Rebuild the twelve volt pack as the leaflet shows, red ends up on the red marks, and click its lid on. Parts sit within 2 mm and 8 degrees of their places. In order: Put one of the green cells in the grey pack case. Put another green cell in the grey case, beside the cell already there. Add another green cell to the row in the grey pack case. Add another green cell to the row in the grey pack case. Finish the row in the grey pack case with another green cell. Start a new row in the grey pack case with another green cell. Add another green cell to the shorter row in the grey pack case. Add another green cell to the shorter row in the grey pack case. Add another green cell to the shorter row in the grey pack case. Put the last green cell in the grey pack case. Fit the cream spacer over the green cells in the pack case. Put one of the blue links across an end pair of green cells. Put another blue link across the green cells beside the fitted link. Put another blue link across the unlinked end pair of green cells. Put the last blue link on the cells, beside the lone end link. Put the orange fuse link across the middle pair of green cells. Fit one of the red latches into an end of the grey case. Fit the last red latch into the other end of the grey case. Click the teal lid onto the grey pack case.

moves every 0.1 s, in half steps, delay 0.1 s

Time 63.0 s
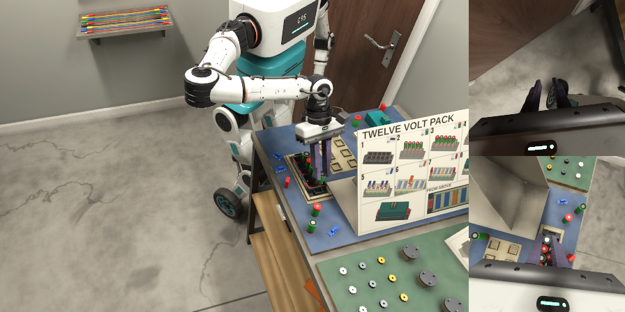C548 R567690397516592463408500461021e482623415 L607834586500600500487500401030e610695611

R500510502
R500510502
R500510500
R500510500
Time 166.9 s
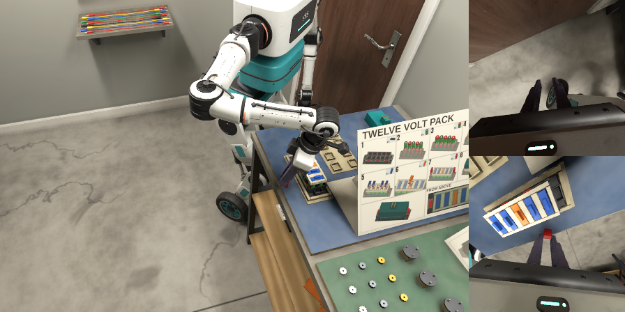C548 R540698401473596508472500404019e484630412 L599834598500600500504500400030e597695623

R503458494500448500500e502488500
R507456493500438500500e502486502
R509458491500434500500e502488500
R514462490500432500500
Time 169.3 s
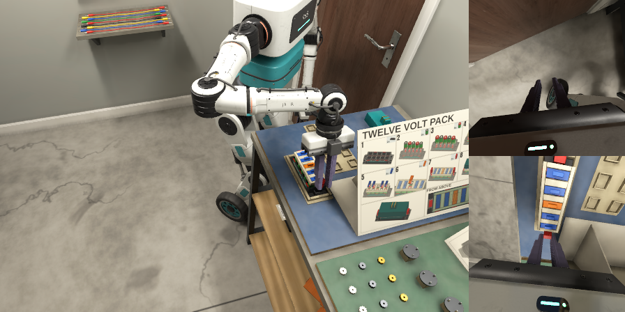C548 R566690388507596474597500526019e486628411 L599834598500600500504500400030e597695623

R500502498
R501506496
R501508496
R500510500
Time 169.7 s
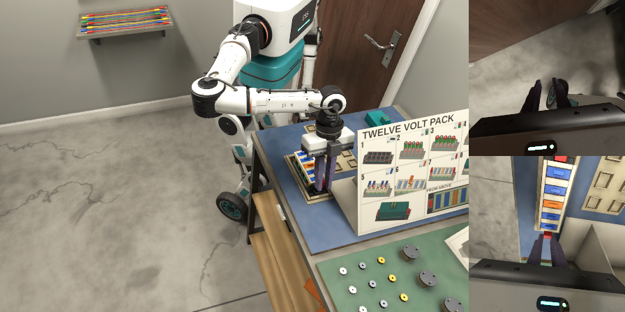C548 R566690388507596474597500526019e486628411 L599834598500600500504500400030e597695623

R500510502
R500510502
R500510500
R500510500
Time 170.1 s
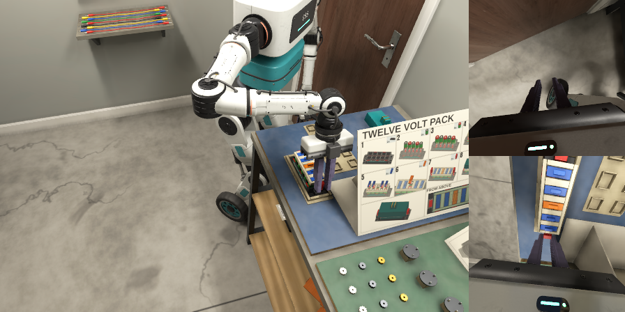C548 R566693388507596474597500526019e486628411 L599834598500600500504500400030e597695623

R500510500
R500512500
R500512500
R500510500
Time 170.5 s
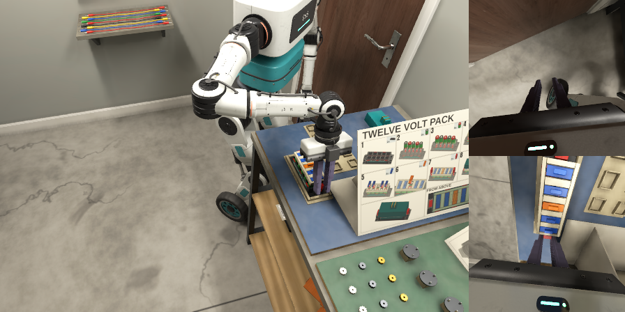C548 R566695388507596474597500526019e486629411 L599834598500600500504500400030e597695623

R500510498
R500510498
hold
hold
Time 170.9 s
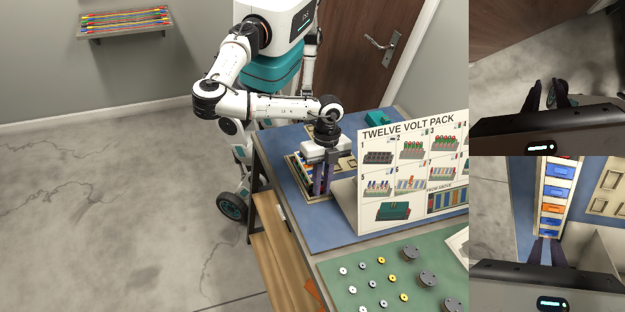C548 R566697388507596474597500526019e486629411 L599834598500600500504500400030e597695623

hold
R500500500498500500510
R500500500498500500505
hold
hold
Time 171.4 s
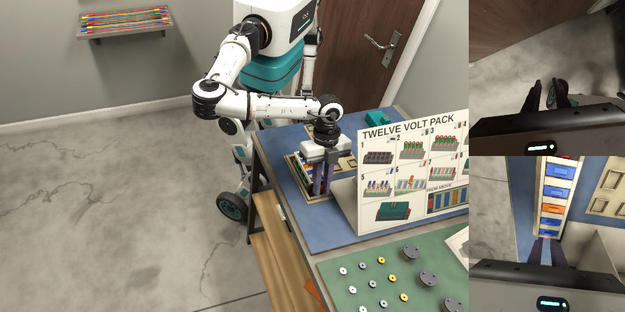C548 R566697388507596473597500526019e486629411 L599834598500600500504500400030e597695623

hold
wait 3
R500480500
R500458500
R500442500502500500500
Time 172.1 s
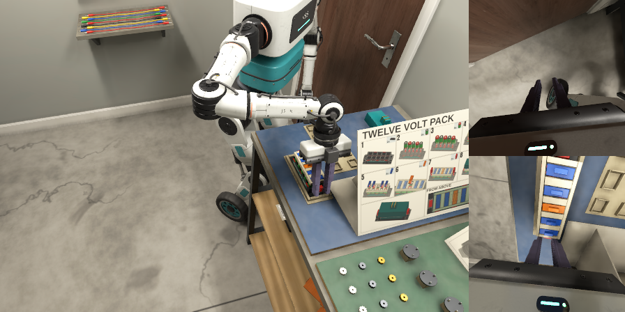C548 R566696388507596473597500526024e486629411 L599834598500600500504500400030e597695623

R507440507
R531452533504500503500
R555470561508500503510e563478488
R573488578510500504500
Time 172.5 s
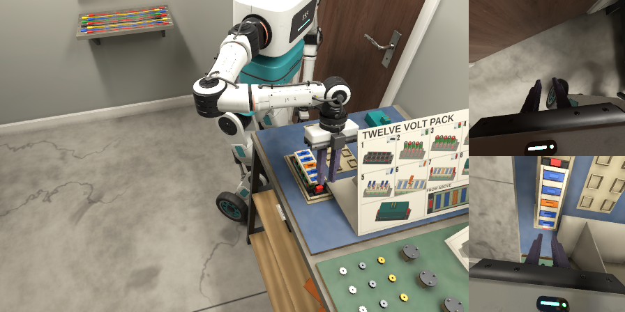C548 R569684391507596475597500526024e490627410 L599834598500600500504500400030e597695623

R578498585512500504500
R579506589514500504500
R579506589515500504500
R581506590515500504500
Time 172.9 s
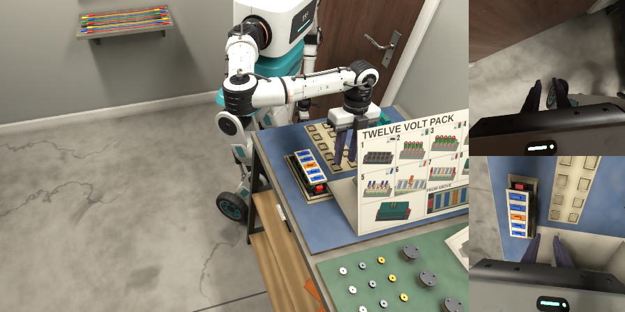C548 R586683408504598483597500526034e509623408 L599834598500600500504500400030e597695623

R581504590518500503500e597488517
R579504589518500503500
R579504587516500502500
R579506589516500502500
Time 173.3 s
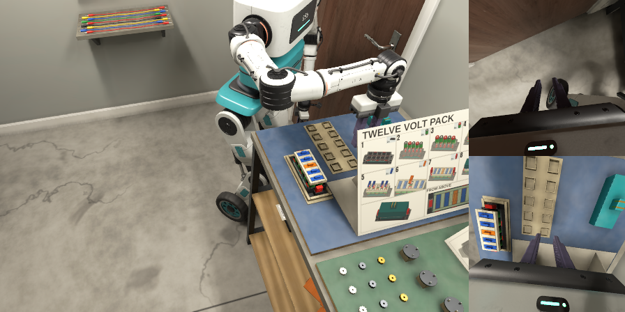C548 R604683428501600495597501526034e531621411 L599834598500600500504500400030e597695623

R579504589516500502500
R579504587514500502500e589502550
R580504585512500502500e582504555
R573504578510500502500e574502558
